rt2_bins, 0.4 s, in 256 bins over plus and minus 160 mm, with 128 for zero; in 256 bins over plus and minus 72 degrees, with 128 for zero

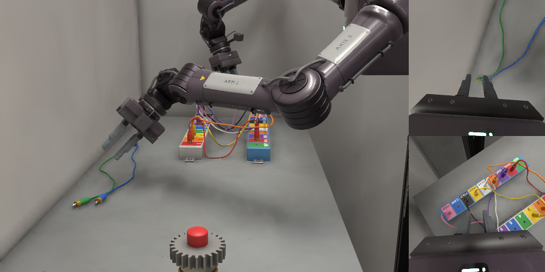R 422 -328 151, -38 22 -90, 51 86 0, 27. L 696 179 98, 66 33 -68, -65 -21 -73, 27. Base. Camera 380 1213 437, 9 -96 -28, -100 -9 -1

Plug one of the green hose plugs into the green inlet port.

0 128 128 128 128 128 128 194 140 143 103 170 158 97 193 128 128 128
